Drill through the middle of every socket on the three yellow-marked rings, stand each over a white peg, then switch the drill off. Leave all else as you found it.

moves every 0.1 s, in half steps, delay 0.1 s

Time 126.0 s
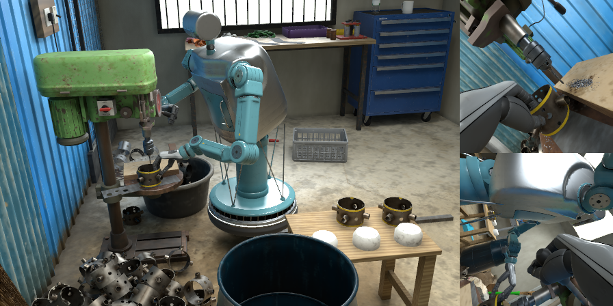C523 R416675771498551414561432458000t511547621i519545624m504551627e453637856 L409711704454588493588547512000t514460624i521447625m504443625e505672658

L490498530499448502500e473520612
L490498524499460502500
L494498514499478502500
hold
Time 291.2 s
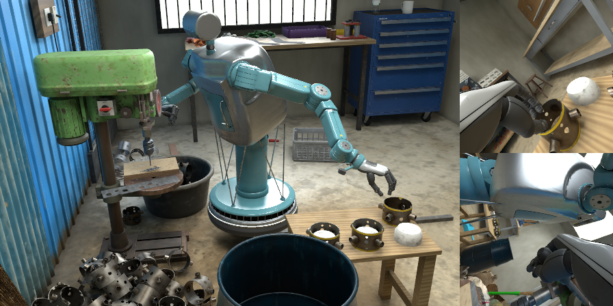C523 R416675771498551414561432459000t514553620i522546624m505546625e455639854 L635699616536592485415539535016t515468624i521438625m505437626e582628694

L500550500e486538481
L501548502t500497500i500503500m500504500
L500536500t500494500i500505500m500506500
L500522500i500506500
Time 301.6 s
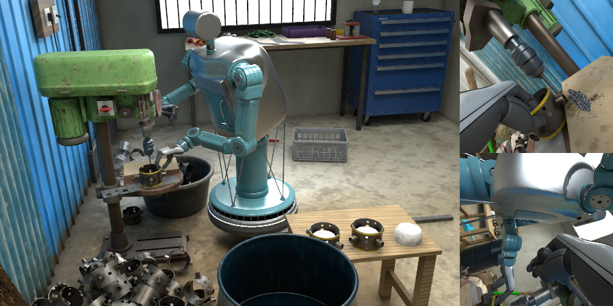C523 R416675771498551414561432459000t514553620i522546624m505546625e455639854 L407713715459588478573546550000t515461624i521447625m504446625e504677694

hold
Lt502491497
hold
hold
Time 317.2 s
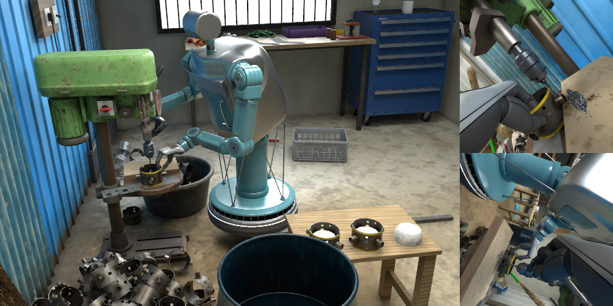C523 R392690771466539414589483457000t514554619i521545624m504546625e448650848 L408713716459588477572546551000t515460624i521446625m505446625e501677692

R579436505498496430500t502503499i497489495 L500500500499498498500t500502500i500499499m500498499e484498490
R550448508497496449500 L495490497501490489500t500503500i500499499m500498499e471496502
R531462507498496467500 L493480496503486482500t500506500i500495500m500495500e460492506
R515478508499496482500t503503499m501497498 L498476492502506487500t500507500m500495500e476496468
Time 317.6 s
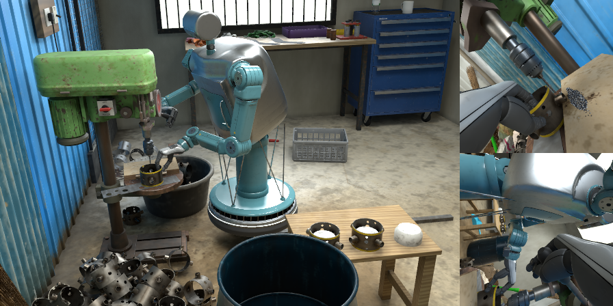C523 R414677771493551414565437458000t514554619i523546624m504545624e455641853 L408713716464590476572543554004t515463624i521444625m505443625e497676690

L508480485500534494500t500506501i500496501e506500423
L513490473499556498500t500502500i500498500e528496385
L514496469500572500500e533482360
L509500462500582500500t500499500m499500501e523460341
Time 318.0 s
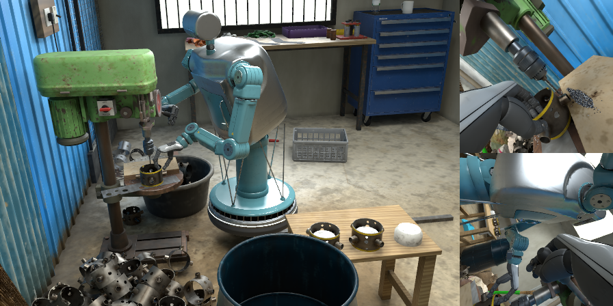C523 R416675771498551414561432458000t514553619i523546624m504545624e455640854 L409709713466592484584538538016t515470624i521439625m505438625e497676676

L504500459500588500500e505434336
L496502457502592499500e481408347
L490504459501592498500e454390368
L484508461502584499500e425380397
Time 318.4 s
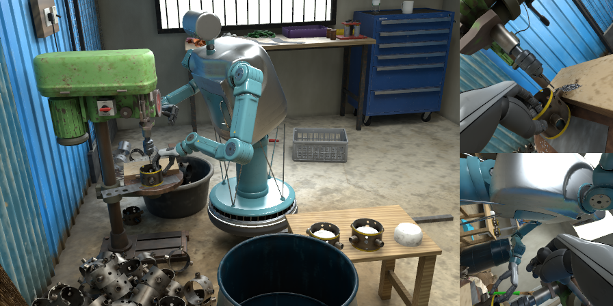C523 R416675771498551414561432459000t514553619i523546624m504545624e455640854 L410710706463593506590538480016t515469624i521438625m504438626e498663644

Rt503504499 L481510464504576499500t500498500i500502500m500504499
L480512468503566497500t500496500i500504500m500506499
L480512475501552498500t500496500m500505500
L487508485499530498500t500496500i500504500m500504500
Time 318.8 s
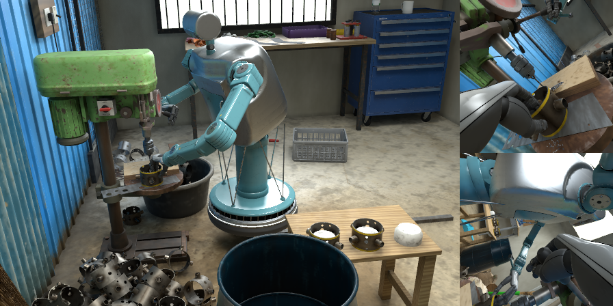C523 R416675771498551414561432459000t514553619i523546624m504545624e455640854 L407712699472592526566538435012t515467624i521440625m504441625e480640629

Lt500496500i500504500m500499500
Lt500496500i500504500
Lt500496500i500505500
Lt500496500i500501500
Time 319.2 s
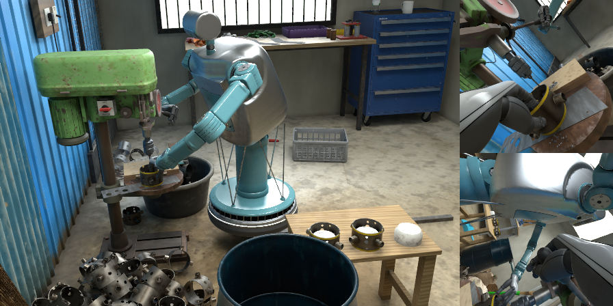C523 R416675771498551414561432459000t514553620i523546624m504545624e455640854 L405713698477593529557538427005t515463624i521444625m504442626e473634630

hold
Lt501495498i499505498m500502499
L500500500501500502500t501489495i499510496m501504498
L500498500506500505500t502485493i499513495m501506497
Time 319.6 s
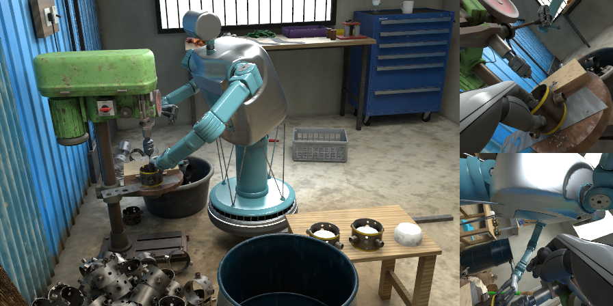C523 R416675771498551414561432459000t514553620i523546624m504545624e455640854 L405713698477593529558537427002t515460625i521445626m504441625e473634629

Rt504504498 L501494498508500506500m500505498
L500492494509500508500t501491497i499508497m500502499
L500492492509498508500t501489496
L504492493506482507500t502487496i499508497m500503499
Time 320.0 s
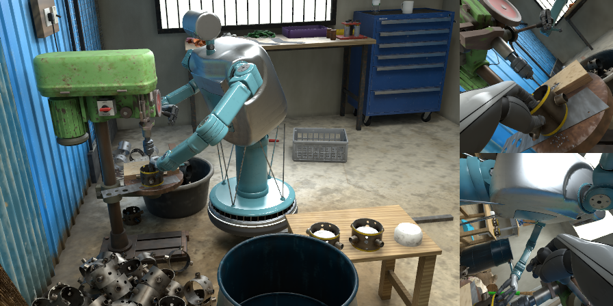C523 R416675771498551414561432459000t515553619i523546624m504545624e455640854 L405713697474591533556542429000t515460623i522447625m504443624e476637629

L509490495503464503500t502485494i499509496m500505498
L515490502503450503500t503485494i499510496
L517490509501442504500e622602545
L518494520501432502500e617612582
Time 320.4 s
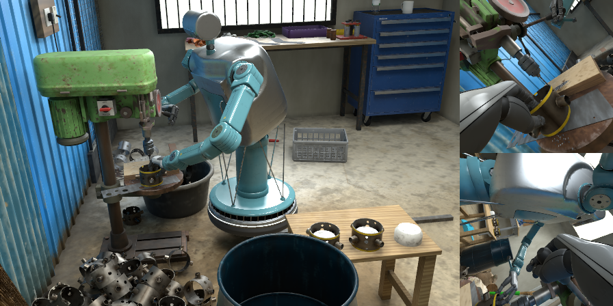C523 R416675771498551414561432459000t515553619i523546624m504545624e455640854 L406711696464589529569546445000t514460623i521447625m504442625e491647629

L513494529501422504500e602612622
L509494537499418504500e582606661
L504494541499416504500e559586687
L499496540499418502500e524558685
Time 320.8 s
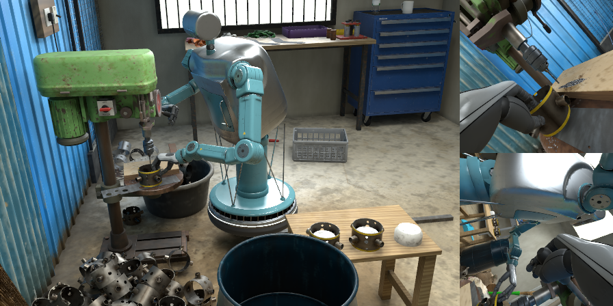C523 R416675771498551414561432459000t515553619i523546624m504545624e455640854 L409711701454589506588546487000t514460623i521447625m504442625e511670652

Rt505504499i496488494 L495496539499422502500e492532667
L490496535499434504500e475512639
L488496529499448504500e462500603
L491496519499466502500e467496556
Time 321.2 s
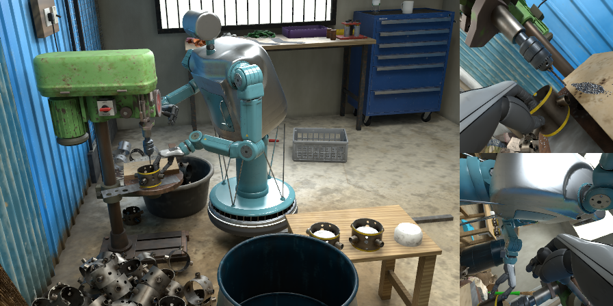C523 R416675771498551414561432459000t515553619i523545624m504545624e455640854 L408711707458589481581547535000t514460623i521447625m504442625e512678687

L497494511t504485494
L499494504499498502500
hold
hold
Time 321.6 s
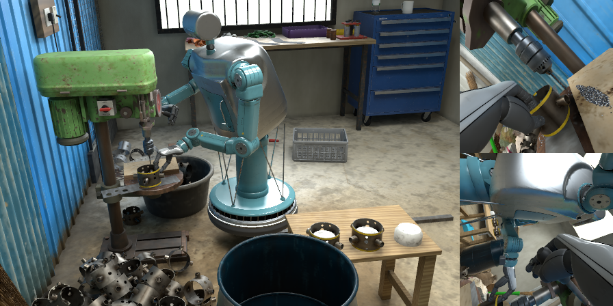C523 R416675771498551414561432459000t515553620i524544624m504545624e455640854 L407711709461588474575547547000t514460623i521447625m504442625e508677694

hold
hold
hold
Rt505505498 L501498502
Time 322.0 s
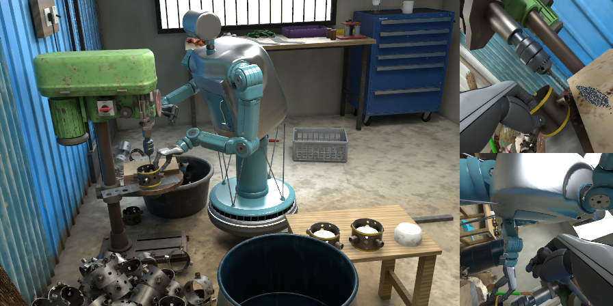C523 R416675771498551414561432459000t515553620i524544624m504545624e455640854 L407711709460588474575547547000t514460623i521447625m504442625e508677694

hold
hold
L501496502
Lt505485494m500506497
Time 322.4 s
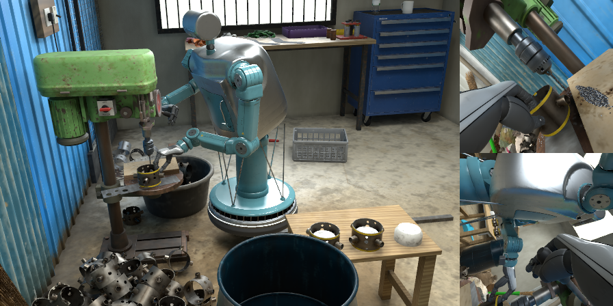C523 R416675771498551414561432459000t515553619i524544624m504545624e455640854 L407711709460588474575547547000t514460623i521447625m504442625e508677694

hold
hold
hold
hold
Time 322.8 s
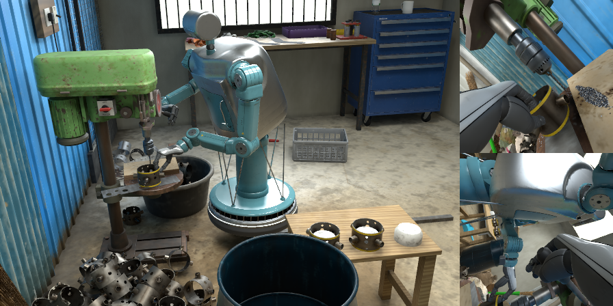C523 R416675771498551414561432459000t515553619i524544624m504545624e455640854 L407711709460588474575547547000t515460623i521447625m504443625e508677694

hold
Rt506505498
hold
hold
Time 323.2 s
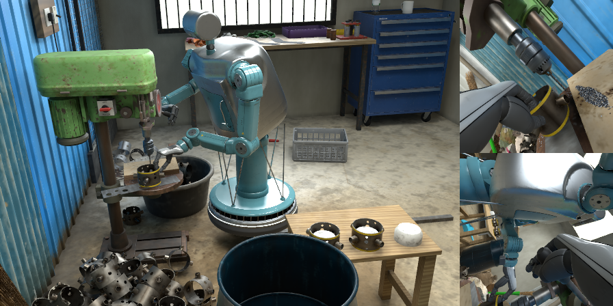C523 R416675771498551414561432459000t515553619i524545624m504545624e455640854 L407711709460588474575547547000t515460623i521447625m504443625e508677694

hold
hold
hold
L501502516501492502500e485498511
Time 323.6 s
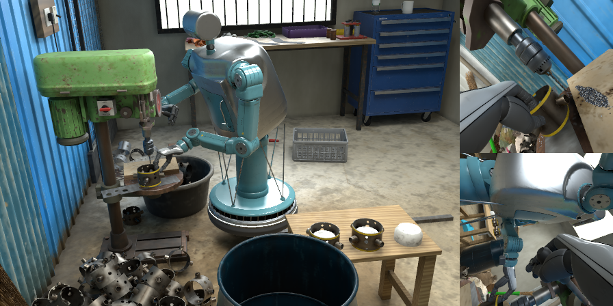C523 R416675771498551414561432459000t515553619i524545624m504545624e455640854 L407711709460588474575547547000t515460623i521447625m504443625e508677694

L501504531501486502500t504486495i499508497m500504498e470496519
L500502534501488502500t504488496i499507497e470496517
L497502526e478496509
Rt507506497i496488494 L498506515t504489497i500507498e485498500
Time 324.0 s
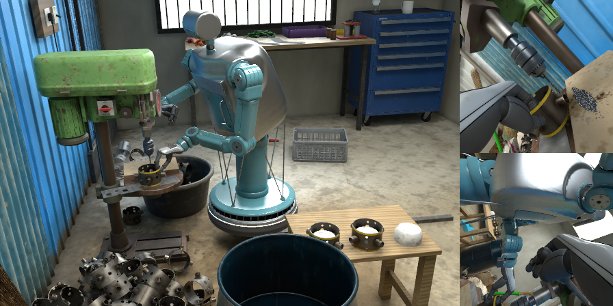C523 R416675771498551414561432459000t515553619i524545624m504545624e455640854 L407712714462588472571547552000t515460624i521447625m504443625e503677697

L500506506m501503499e489500493
Li500507498
Rt509505498i498489495 Lt503490496
hold
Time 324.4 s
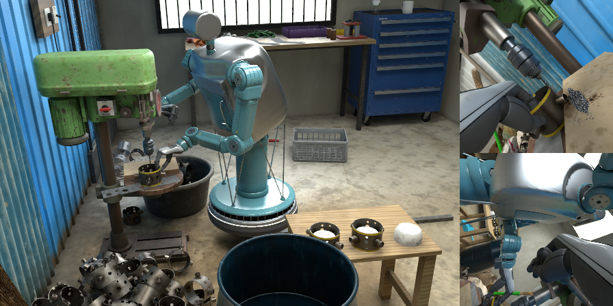C523 R416675771498551414561432459000t514553619i520546624m504546624e455640854 L407713716462588472571547553001t515460624i521446626m504443625e501677696

hold
Ri494486493 Lt503490497
hold
hold
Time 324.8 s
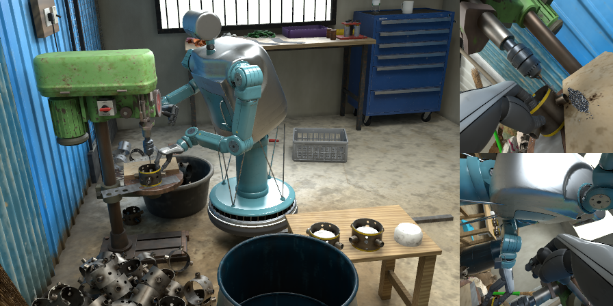C523 R416675771498551414561432459000t516553619i525546624m504545624e455640854 L407713716462588472571547553001t515460624i521446626m505443625e501677696

Ri496487494
hold
hold
hold
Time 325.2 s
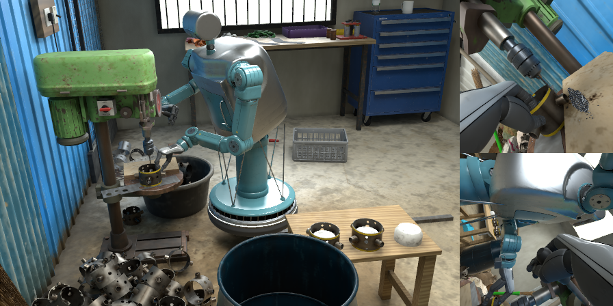C523 R416675771498551414561432459000t514553619i522547625m504545624e455640854 L407713716462588472571547553001t515460624i521446626m505443625e501677696

hold
hold
L500502500
hold
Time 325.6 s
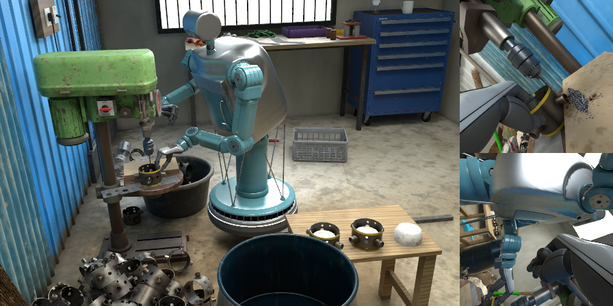C523 R416675771498551414561432459000t514553619i521547625m504545624e455640854 L407713716462588472571547553001t515460624i521446626m505443625e501677696

hold
hold
hold
L499502498500502500500e491500484
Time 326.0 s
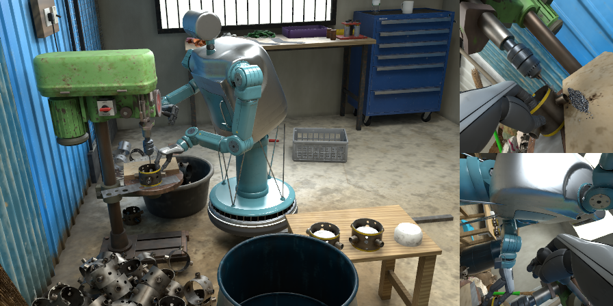C523 R416675771498551414561432459000t514553619i521547625m504545624e455640854 L407713716462588472571547553001t515460624i521446626m505443625e501677696

L499502496e487500479
L496502495499502502500e490500482
L499502496e495500489
hold
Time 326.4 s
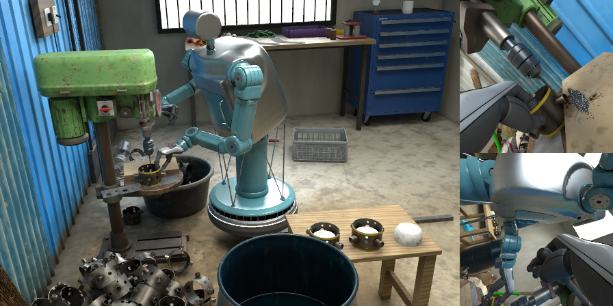C523 R416675771498551414561432459000t514553619i521547625m504545624e455640854 L407713715461588473571547552001t515460624i521446626m505443625e499677693

hold
hold
hold
hold
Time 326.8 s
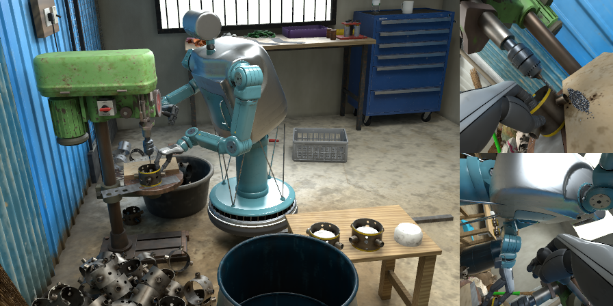C523 R416675771498551414561432459000t514553619i521547625m504545624e455640854 L407713715461588473571547552001t515460624i521446626m505443625e499676693

hold
hold
hold
hold
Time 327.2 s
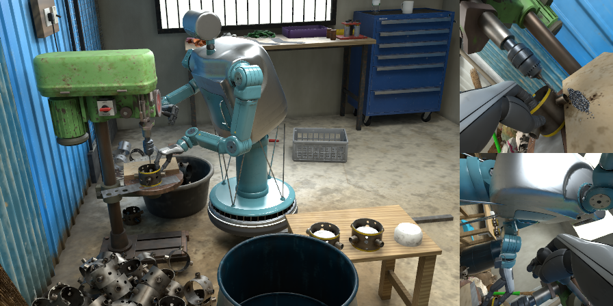C523 R416675771498551414561432459000t514553619i521547625m504545624e455640854 L407713715461588473571547552001t515460624i521446626m505443625e499676693

hold
hold
hold
hold
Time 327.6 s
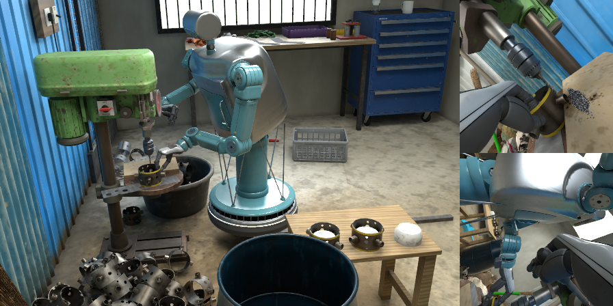C523 R416675771498551414561432459000t514553619i521547625m504545624e455640854 L407713715461588473571547552001t515460624i521446626m505443625e499676693

hold
hold
hold
hold
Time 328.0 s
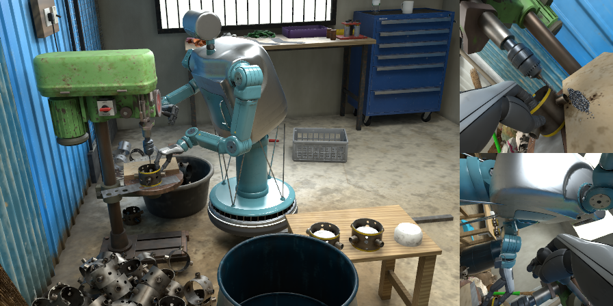C523 R416675771498551414561432459000t514553619i521547625m504545624e455640854 L407713715461588473571547552001t515460624i521446626m505443625e499676693

hold
hold
hold
hold
